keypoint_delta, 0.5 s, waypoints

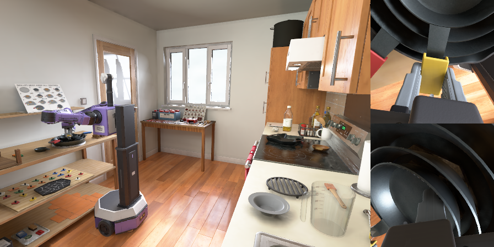R -1170 507 1949, 0 85 -53, -1 53 85, 0. L -1072 452 1789, 0 100 0, 85 0 53, 31. Base. Camera 574, 0 19 98, 100 0 0

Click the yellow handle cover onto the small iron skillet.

R499508500502499500502499500 L498508500475501484527501517 B500500500
